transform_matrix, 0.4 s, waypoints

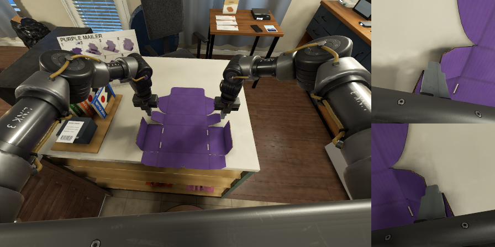R 592 -223 55, 0 -1 -100, -11 -99 1, 0. L 635 155 55, 1 1 -100, -11 -99 -1, 0. Base. Camera 122 -4 680, 57 -3 -82, -6 -100 0
right matrix: 0.994 -0.112 -0.002 0.592 -0.112 -0.994 -0.009 -0.223 -0.001 0.009 -1.000 0.055; gripper: 0.000
left matrix: 0.994 -0.111 0.009 0.635 -0.111 -0.994 0.012 0.155 0.008 -0.013 -1.000 0.055; gripper: 0.000
base: 0.000 0.000 0.000

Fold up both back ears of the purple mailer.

right matrix: 0.993 -0.120 0.001 0.591 -0.120 -0.993 -0.001 -0.239 0.001 0.001 -1.000 0.029
left matrix: 0.994 -0.110 0.001 0.638 -0.110 -0.994 -0.002 0.171 0.001 0.001 -1.000 0.031
base: 0.001 0.000 0.001
